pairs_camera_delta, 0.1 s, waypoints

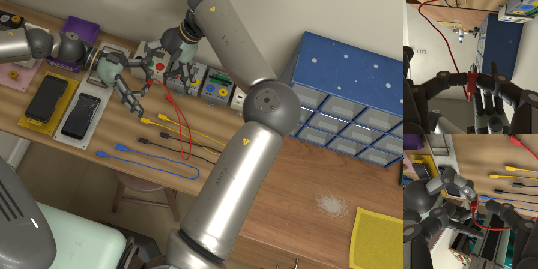R -114 -177 1047, -55 41 73, 80 49 33, 39, tips 0 -30 145, 23 100 131, 0 28 146, -23 100 131. L -140 -132 1079, 89 41 20, 31 -86 39, 6, tips 0 14 128, 23 -79 144, 0 -10 130, -23 -87 141. Base. Camera 1126, 9 -37 -92

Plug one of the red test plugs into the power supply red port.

R: position x=-4 y=+9 z=+4 rotation rx=+0.0 ry=-0.1 rz=+0.0 grip=-6 thumb thumb_x=+0 thumb_y=+4 thumb_z=+0 index index_x=+0 index_y=+2 index_z=-2 middle middle_x=+0 middle_y=-3 middle_z=+0 ring ring_x=+0 ring_y=+2 ring_z=-2 | L: position x=+0 y=+0 z=+0 rotation rx=+0.0 ry=-0.1 rz=+0.2 grip=-6 thumb thumb_x=+0 thumb_y=-11 thumb_z=-7 index index_x=+0 index_y=+0 index_z=+0 middle middle_x=+0 middle_y=+19 middle_z=-12 ring ring_x=+0 ring_y=+0 ring_z=+0 | base forward=+0 left=+0 turn_left=+0.0
